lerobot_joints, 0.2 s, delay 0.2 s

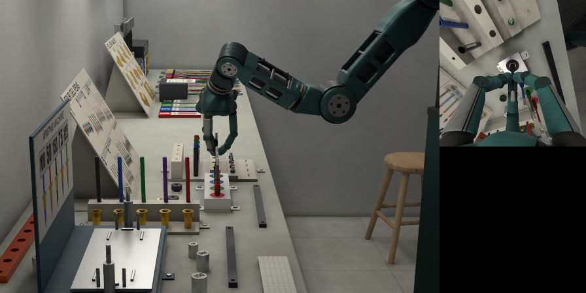R joints -69 32 88 -37 -98 -129, 320 425 103, 1 -2 -100, -100 -8 -1, 1, tips 0 -9 152, 8 4 152, -8 4 152. Torso joints 667. Base. Camera -1227 1226 564, 86 -45 -25, -46 -89 1
{"j1.pos": -68.5, "j2.pos": 32.2, "j3.pos": 88.0, "j4.pos": -36.7, "j5.pos": -98.4, "j6.pos": -129.4, "grip.pos": 1, "thumb_x.pos": 0.0, "thumb_y.pos": -8.9, "thumb_z.pos": 151.5, "index_x.pos": 7.7, "index_y.pos": 4.4, "index_z.pos": 151.8, "middle_x.pos": -7.5, "middle_y.pos": 4.3, "middle_z.pos": 151.8, "t1.pos": 667.3, "forward.pos": 0.0, "left.pos": 0.0, "turn_left.pos": 0.0}

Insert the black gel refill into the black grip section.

{"j1.pos": -68.5, "j2.pos": 32.0, "j3.pos": 87.6, "j4.pos": -36.7, "j5.pos": -97.9, "j6.pos": -129.1, "grip.pos": 0, "thumb_x.pos": 0.0, "thumb_y.pos": -2.5, "thumb_z.pos": 148.2, "index_x.pos": -1.3, "index_y.pos": -0.6, "index_z.pos": 146.6, "middle_x.pos": 1.4, "middle_y.pos": -0.8, "middle_z.pos": 146.3, "t1.pos": 667.3, "forward.pos": 0.3, "left.pos": 0.0, "turn_left.pos": 0.0}
